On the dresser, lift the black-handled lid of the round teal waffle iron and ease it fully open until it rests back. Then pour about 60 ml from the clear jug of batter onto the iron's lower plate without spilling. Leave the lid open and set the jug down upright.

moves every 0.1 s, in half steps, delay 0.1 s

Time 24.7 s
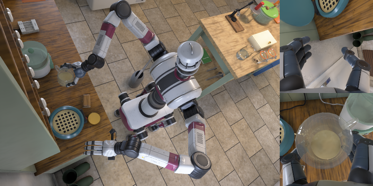C564 R465785389431571487473491596089t500444645i523547647m500552647r477549647e532712464 L511768276429571503570571497080t500549645i523452646m500452647r477452647e629718254

R497508602489534497500
R494510601492536498500
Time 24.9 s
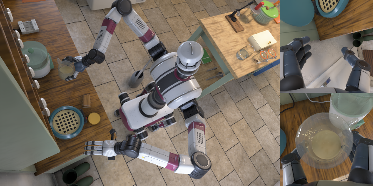C564 R464786400431571492485496599089t500444645i523547647m500552647r477549647e535714472 L511768276429571503570571497080t500549645i523452646m500452647r477452647e629718254

R492512598494536497500
R492514593495536496500
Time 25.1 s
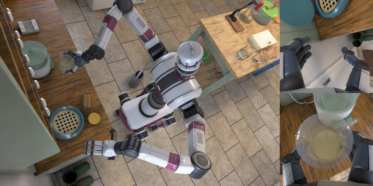C564 R464787411431572499498499600089t500444645i523547647m500552647r477549647e537716478 L511768276429571503570571497080t500549645i523452646m500452647r477452647e629718254

R493516586496536497500
R489518576499538498500
